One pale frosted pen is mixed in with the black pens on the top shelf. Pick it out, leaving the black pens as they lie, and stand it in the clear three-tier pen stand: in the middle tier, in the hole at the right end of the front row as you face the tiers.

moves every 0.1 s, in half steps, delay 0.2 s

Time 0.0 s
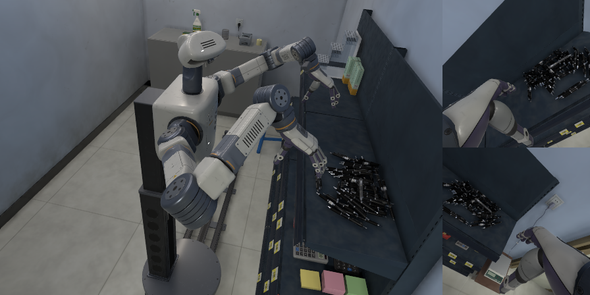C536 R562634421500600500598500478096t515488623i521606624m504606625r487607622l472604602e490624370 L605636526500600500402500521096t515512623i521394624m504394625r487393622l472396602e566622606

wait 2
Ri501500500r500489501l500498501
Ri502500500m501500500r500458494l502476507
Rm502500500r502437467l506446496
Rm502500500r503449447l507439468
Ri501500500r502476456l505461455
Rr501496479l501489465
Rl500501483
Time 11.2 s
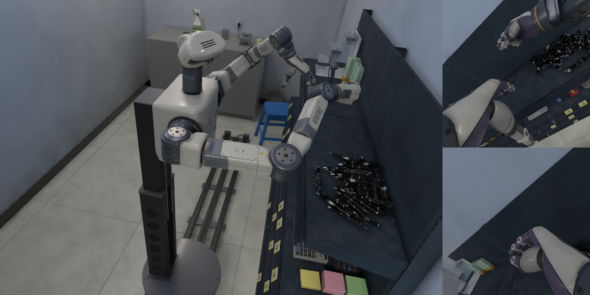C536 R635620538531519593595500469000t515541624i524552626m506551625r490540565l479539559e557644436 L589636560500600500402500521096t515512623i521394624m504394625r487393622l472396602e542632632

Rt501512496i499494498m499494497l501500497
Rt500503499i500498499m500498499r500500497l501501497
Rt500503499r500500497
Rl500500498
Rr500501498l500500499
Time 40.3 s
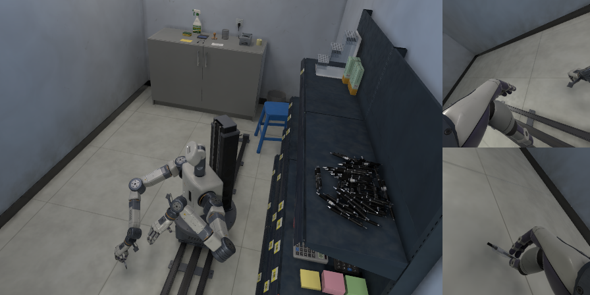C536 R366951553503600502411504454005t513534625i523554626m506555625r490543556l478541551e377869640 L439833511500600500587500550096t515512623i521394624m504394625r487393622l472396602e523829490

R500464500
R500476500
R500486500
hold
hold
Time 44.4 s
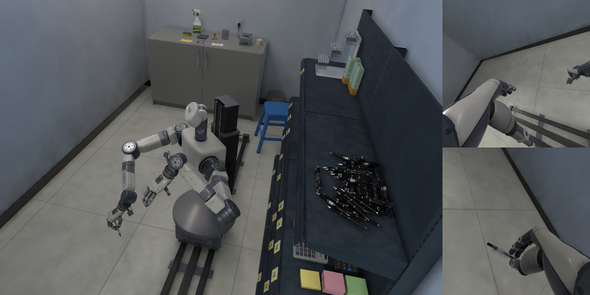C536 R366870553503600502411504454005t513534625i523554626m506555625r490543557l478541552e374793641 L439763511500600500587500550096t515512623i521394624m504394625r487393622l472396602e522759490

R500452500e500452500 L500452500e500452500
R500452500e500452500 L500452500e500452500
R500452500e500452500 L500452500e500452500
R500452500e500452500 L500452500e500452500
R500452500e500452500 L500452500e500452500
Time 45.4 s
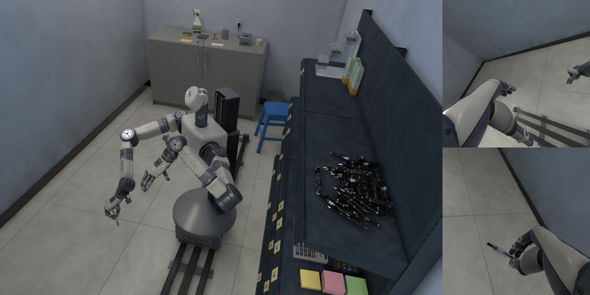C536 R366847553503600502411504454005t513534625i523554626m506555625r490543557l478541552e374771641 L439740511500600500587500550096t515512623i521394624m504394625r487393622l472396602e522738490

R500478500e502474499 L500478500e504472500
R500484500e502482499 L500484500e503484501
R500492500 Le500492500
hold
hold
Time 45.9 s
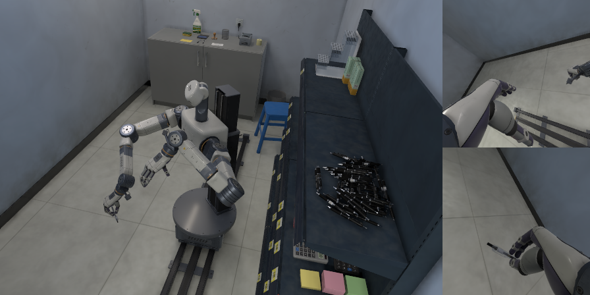C536 R366841553503600502411504454005t513534625i523554626m506555625r490543557l478541552e374763641 L439734511500600500587500550096t515512623i521394624m504394625r487393622l472396602e523730490

hold
L500498500
R500496500 L500494500
R500490500e500490500 L500488500e500490500
R500480500e500482500 L500482500e500480500
R500472500e500474500 L500474500e502472499
R500468500e500468500 L500468500e500468500
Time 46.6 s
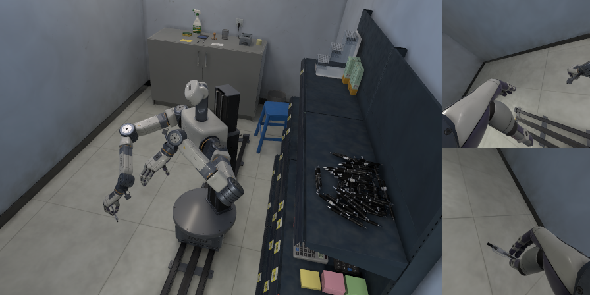C536 R366839553503600502411504454005t513534625i523554626m506555625r490543557l478541552e374761641 L439731511500600500587500550096t515512623i521394624m504394625r487393622l472396602e522727490

R500462500e500460500 L500460500e500462500
R500454500e500454500 L500454500e500456500
R500448500e500450500 L500448500e498450501
R500444500e498448501 L500444500e496448500
R500442500e498446501 L500444500e496448500
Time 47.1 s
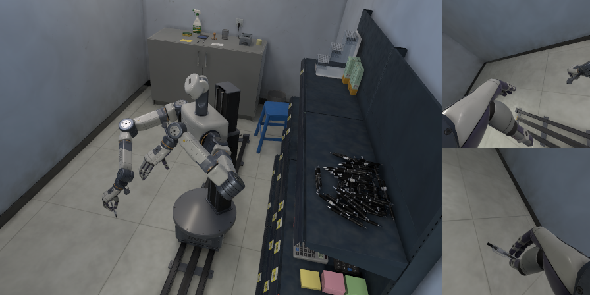C536 R366829553503600502411504454005t513534625i523554626m506555625r490543557l478541552e374751641 L439721511500600500587500550096t515512623i521394624m504394625r487393622l472396602e522717490

R500446500e498448501 L500446500e498450501
R500454500e500454500 L500454500e500456500
R500456500e500456500 L500456500e500456500
R500458500e500458500 L500458500e500456500
R500454500e500456500 L500456500e500456500
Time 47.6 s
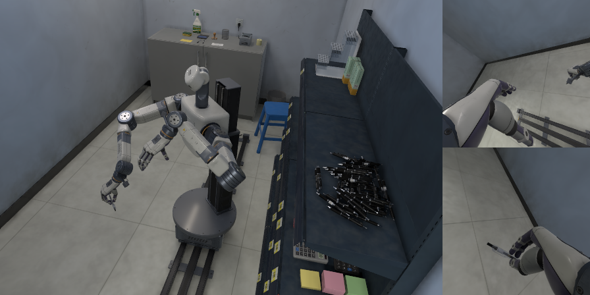C536 R366816553503600502411504454005t513534625i523554626m506555625r490543557l478541552e374739641 L439708511500600500587500550096t515512623i521394624m504394625r487393622l472396602e522705490

R500456500e500456500 L500456500e500456500
R500454500e500454500 L500454500e500456500
R500458500e500456500 L500456500e500456500
R500456500e500456500 L500456500e500456500
R500458500e500458500 L500460500e500458500
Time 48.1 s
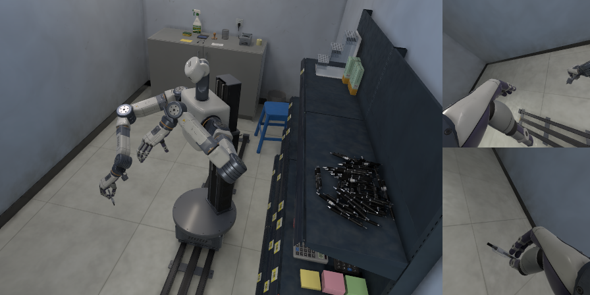C536 R366806553503600502411504454005t513534625i523554626m506555625r490543557l478541552e374730641 L439698511500600500587500550096t515512623i521394624m504394625r487393622l472396602e522697490

R500458500e500458500 L500458500e500458500
R500458500e500458500 L500458500e500458500
R500458500e500458500 L500456500e500456500
R500456500e500456500 L500456500e500456500
R500456500e500456500 L501456502e500456500
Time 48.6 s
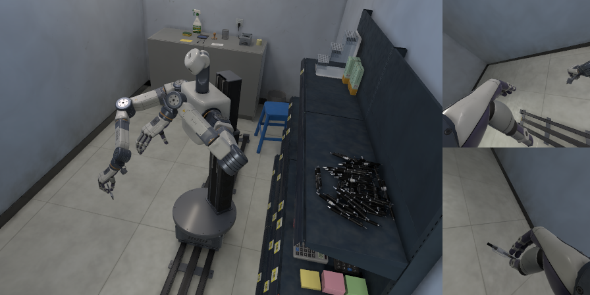C536 R366795553503600502411504454005t513534625i523554626m506555625r490543557l478541552e374719641 L439688511500600500586500550096t515512623i521394624m504394625r487393622l472396602e522686490

R500456500e500456500 L500456500e500456500
R500458500e500456500 L500458500e500458500
R500458500e500458500 L500458500e500458500
R500458500e500458500 L500458500e500458500
R500456500e500458500 L500458500e500458500
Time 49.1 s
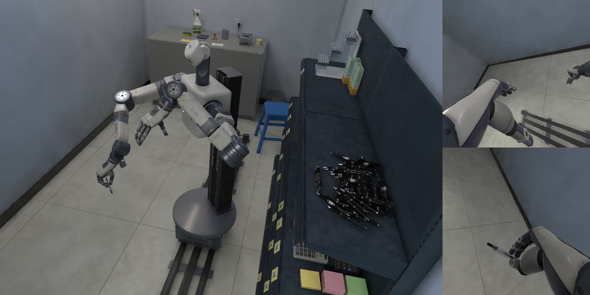C536 R366784553503600502411504454005t513534625i523554626m506555625r490543557l478541552e374706641 L439676511500600500587500550096t515512623i521394624m504394625r487393622l472396602e522673490

R500458500e500458500 L500458500e500458500
R500458500e500458500 L500460500e500458500
R500458500e500458500 L500456500e500456500
R500458500e500456500 L500458500e500456500
R500456500e500456500 L500456500e500456500
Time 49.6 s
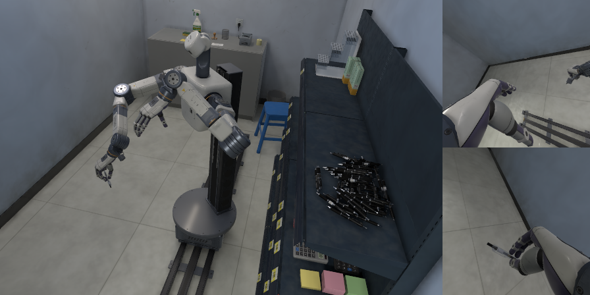C536 R366774553503600502411504454005t513534625i523554626m506555625r490543557l478541552e374698641 L439667511500600500587500550096t515512623i521394624m504394625r487393622l472396602e522665490

R500456500e500456500 L500458500e500456500
R500452500e500454500 L500452500e500454500
R500454500e500454500 L500452500e500454500
R500456500e500456500 L500456500e500456500
R500458500e502458499 L500458500e500458500
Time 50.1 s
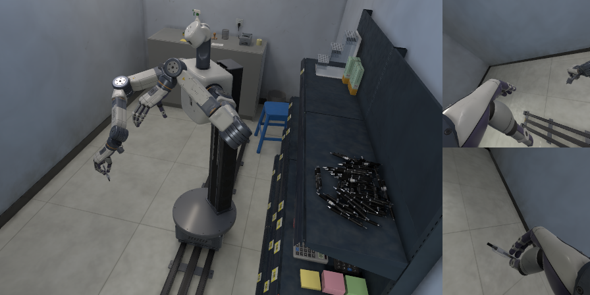C536 R366763553503600502411504454005t513534625i523554626m506555625r490543557l478541552e374687641 L439655511500600500587500550096t515512623i521394624m504394625r487393622l472396602e522653490

R500454500e500454500 L500456500e500454500
R500452500e500452500 L500452500e500452500
R500454500e500452500 L500454500e502454499
R500458500e502456499 L500458500e503454501
R500464500e503460497 L500464500e507456501
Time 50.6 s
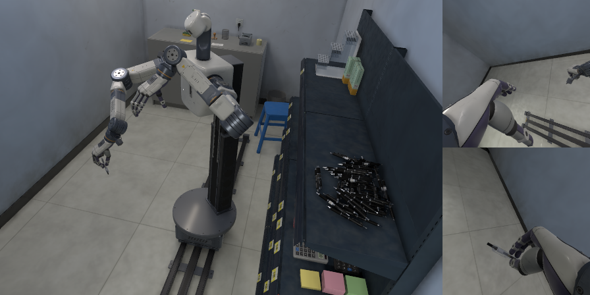C536 R366750553503600502411504454005t513534625i523554626m506555625r490543557l478541552e374673641 L439643511500600500587500550096t515512623i521394624m504394625r487393622l472396602e522640490

R502470499e501466497 L500470500e504464500
R500478500e502476499 L500478500e502476499
R500486500e500486500 L500486500e500486500
hold
R500498500 L500496500
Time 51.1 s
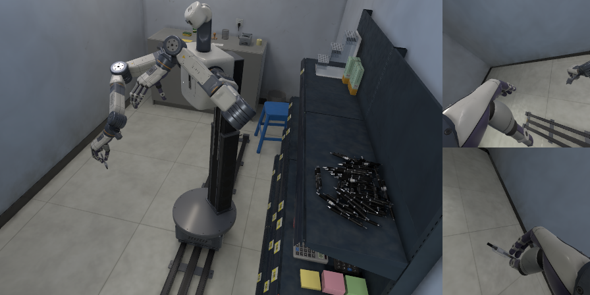C536 R366744553503600502411504454005t513534625i523554626m506555625r490543557l478541552e374666641 L439637512500600500587500550096t515512623i521394624m504394625r487393622l472396602e523633490

hold
hold
hold
R502478495494500496500
R503456488486502493500
R507428480477502488500
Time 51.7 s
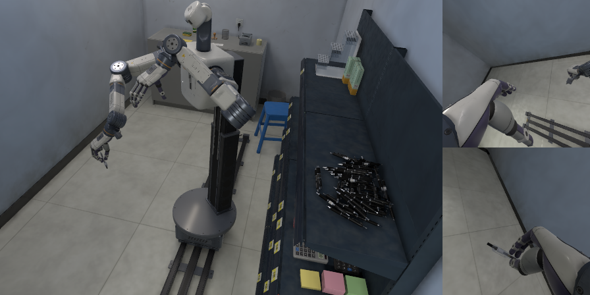C536 R366743553504600502411504454005t513534625i523554626m506555625r490543557l478541552e374665641 L439636512500600500587500550096t515512623i521394624m504394625r487393622l472396602e523632490

R511410474470502485500
R512398471467502483500
R511398469466502482500
R511402469466500482500
R509400470466500482500
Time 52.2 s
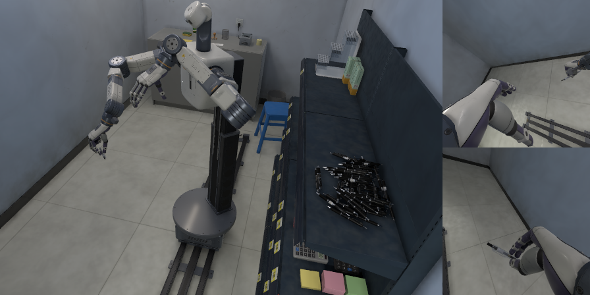C536 R368726547513598482411504455005t513534625i523554626m506555625r490543557l478541552e371660647 L439636512500600500587500550096t515512623i521394624m504394625r487393622l472396602e523632490

R509400470467502483500
R511402469467502483500
R513402469466502482500
R511402469464502482500
R511402469464502482500
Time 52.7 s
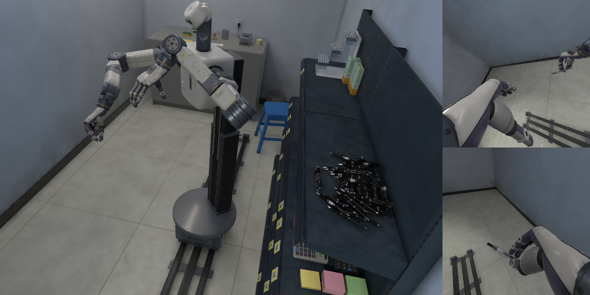C536 R372700538527586456411504454005t513534625i523554626m506555625r490543557l478541552e369656654 L439636512500600500587500550096t515512623i521394624m504394625r487393622l472396602e523632490

R511404469467502483500
R512402467467502483500
R512402467466502482500
R512404467464500482500
R512404467464500482500
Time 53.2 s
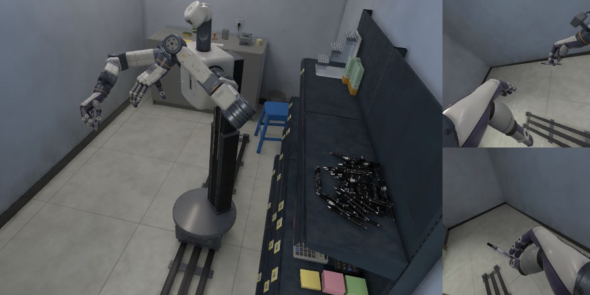C536 R375675529537564433411504455005t513534625i523554626m506555625r490543557l478541552e368655655 L439636512500600500587500550096t515512623i521394624m504394625r487393622l472396602e522632490

R514404466467502483500
R514404466467502483500
R514404466467502483500
R512406467464502482500
R514404466464502482500
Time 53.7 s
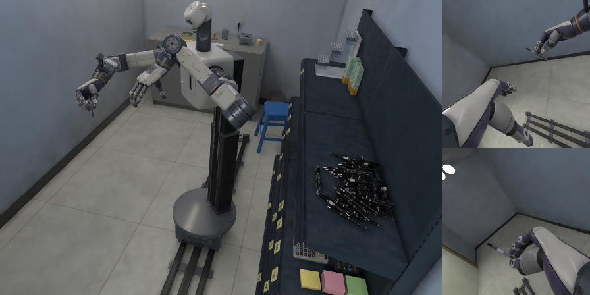C536 R379647519544533417411504454005t513534625i523554626m506555625r490543557l478541552e370656648 L439636512500600500587500550096t515512623i521394624m504394625r487393622l472396602e522632490

R512408467467502483500
R510424472472502486500
R507446480480502489500
R504470490489502494500
R501484497
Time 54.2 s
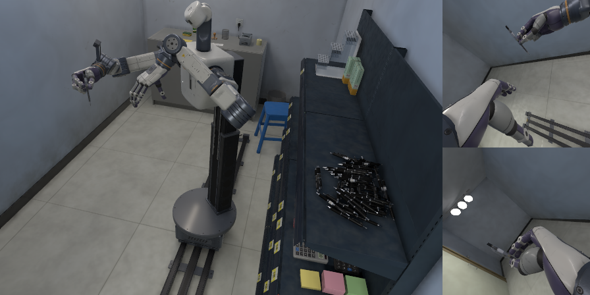C536 R382626512546506411411504454005t513534625i523554626m506555625r490543557l478541552e373658640 L439636512500600500587500550096t515512623i521394624m504394625r487393622l472396602e522632490

R500498500
hold
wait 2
B500500501
B500499504
B499499509
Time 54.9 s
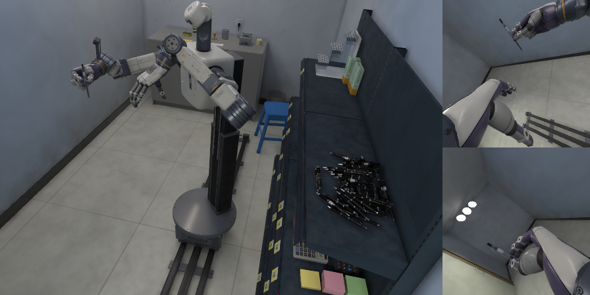C536 R382622510545501411411505455005t513534625i523554626m506555625r490543557l478541552e375659637 L439636511500600500587500550096t515512623i521394624m504394625r487393622l472396602e523632490

L500500500 B498498515
B498497520
B497497524
B496497529
B496495533
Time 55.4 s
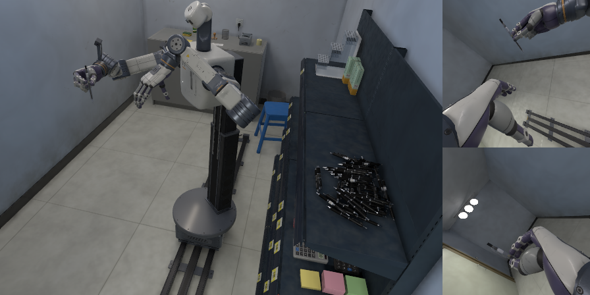C536 R388622506550501413413505451005t513534625i523554626m506555625r490543557l478541552e375659631 L445636510500600500584500554096t515512623i521394624m504394625r487393622l472396602e531632493

B495494538
B493494543
B491494548
B490492552
B489491556
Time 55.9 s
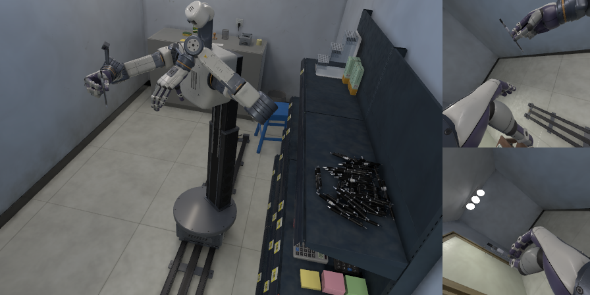C536 R404622498559500419420505441005t513534625i523554626m506555625r490543557l478541552e376659622 L460636508500600500577500564096t515512623i521394624m504394625r487393622l472396602e546632501

B487491559
B485491563
B482491566
R503498501 B480490570
B478490573
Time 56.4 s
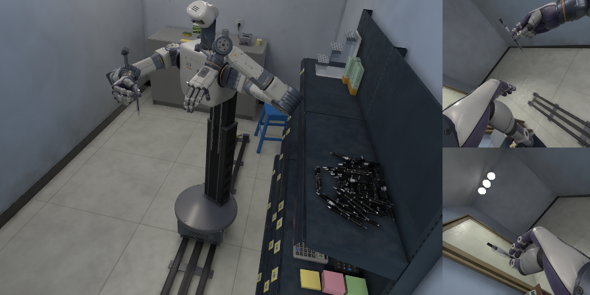C536 R439622489576500435435505424005t513534625i523554626m506555625r490543557l478541552e385659601 L492636512500600500561500580096t515512623i521394624m504394625r487393622l472396602e581632528

B475491577
B473492579
B471492581
B469494583
B466496586
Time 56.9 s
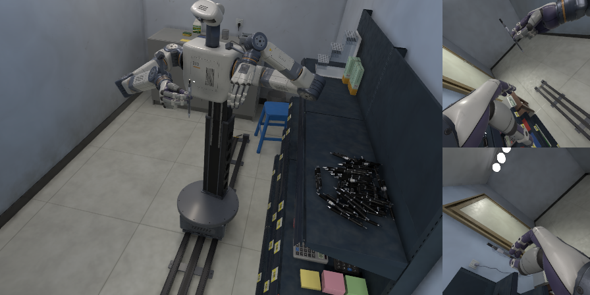C536 R481622491590501456456505411005t513534625i523554626m506555625r490543557l478541552e400659588 L526636526500600500539500592096t515512623i521394624m504394625r487393622l472396602e606632559

B465497587
B463499588
B462503590
B462505590
B462507590
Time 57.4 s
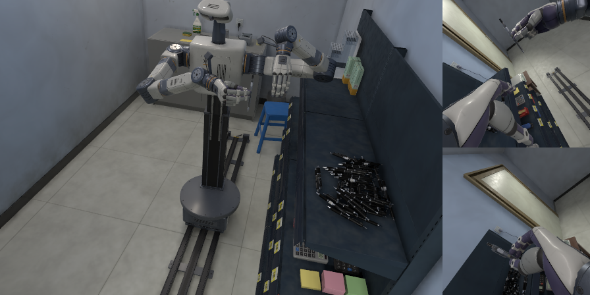C536 R542622514599500488488505401005t513534625i523554626m506555625r490543557l478541552e436659577 L572636562500600500506500600096t515512623i521394624m504394625r487393622l472396602e639632626

B462510591
B462512591
B463514592
B465517591
B467519589
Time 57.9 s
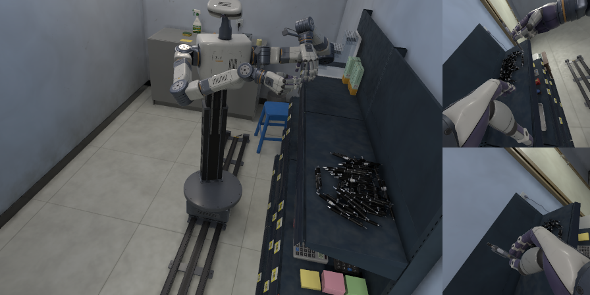C536 R596622554598501521521505402005t513534625i523554626m506555625r490543557l478541552e476659580 L610636610500600500474500596096t515512623i521394624m504394625r487393622l472396602e652632692

B469521589
B472522587
B474522585
B477522584
B480522582
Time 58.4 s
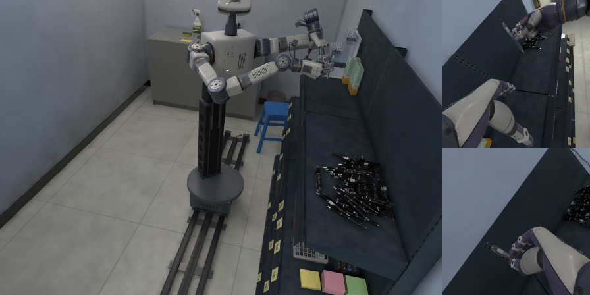C536 R637622603588501548548505412005t513534625i523554626m506555625r490543557l478541552e510659591 L634636660500600500447500585096t515512623i521394624m504394625r487393622l472396602e652632744

B482522579
B485522576
B487521573
B489519570
B491518567
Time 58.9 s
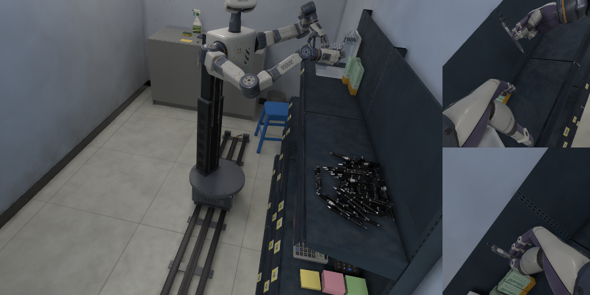C536 R668622663568501573573505432005t513534625i523554626m506555625r490543557l478541552e555659615 L647636717500600499423500564096t515512623i521394624m504394625r487393622l472396602e637632806

B493517564
B494515560
B496513556
B497512552
B498511548
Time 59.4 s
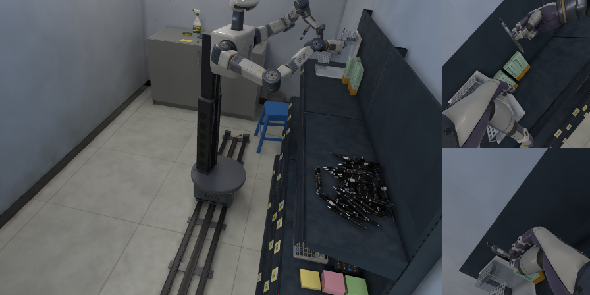C536 R680622706551501586586505449005t513534625i523554626m506555625r490543557l478541552e577659631 L648636753500600500411500546096t515512623i521394624m504394625r487393622l472396602e622632835

B498509543
B498508539
B499507534
B500506529
B500504524
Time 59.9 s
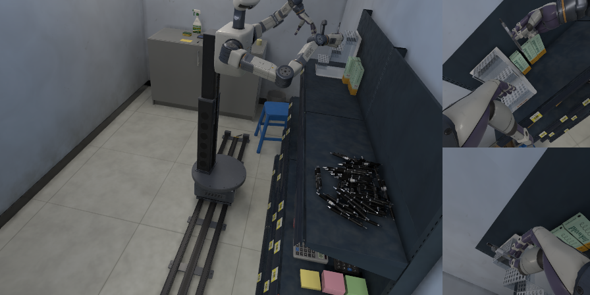C536 R684622738536501593593505464005t513534625i523554626m506555625r490543557l478541552e595659648 L645636780500600500405500531096t515512623i521394624m504394625r487393622l472396602e605632856

B500503520
B500502515
B500501509
B500501504
hold
